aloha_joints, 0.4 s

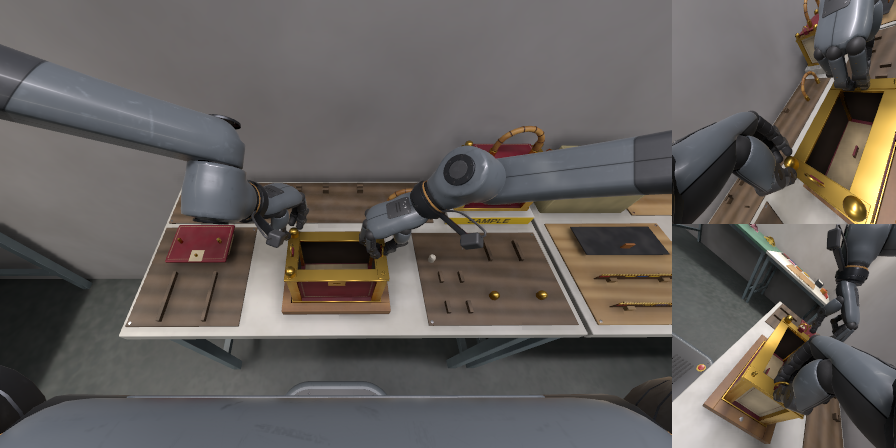R joints 96 78 -122 121 -43 27 107, 393 -87 926, 1 0 -100, 0 100 0, 0, tips 16 37 123, 24 54 125, 6 52 123, -14 42 57. L joints 119 68 -127 128 -122 30 -108, 436 93 939, -1 0 -100, -87 50 1, 17, tips 17 -31 123, 25 -64 125, 6 -63 124, -14 -43 56. Torso joints 661. Base. Head 0 55. Camera 121 3 1405, 57 0 -82, 0 -100 0
[2.068, 1.190, -2.213, 2.237, -2.131, 0.520, -1.882, 0.17, 0.017, -0.031, 0.123, 0.025, -0.064, 0.125, 0.006, -0.063, 0.124, -0.014, -0.043, 0.056, 1.675, 1.358, -2.124, 2.104, -0.753, 0.465, 1.870, 0.00, 0.016, 0.037, 0.123, 0.024, 0.054, 0.125, 0.006, 0.052, 0.123, -0.014, 0.042, 0.057, 0.661, 0.000, 0.000, 0.000, -0.001, 0.960]

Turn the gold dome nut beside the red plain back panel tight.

[1.934, 0.981, -1.942, 2.221, -2.073, 1.208, -1.084, 0.26, 0.017, -0.027, 0.123, 0.025, -0.068, 0.124, 0.006, -0.067, 0.124, -0.013, -0.041, 0.065, 1.671, 1.351, -2.127, 2.101, -0.756, 0.463, 1.868, 0.00, 0.023, 0.073, 0.104, 0.022, 0.028, 0.110, 0.006, 0.032, 0.110, -0.013, 0.042, 0.057, 0.661, 0.000, 0.000, 0.000, 0.001, 0.960]
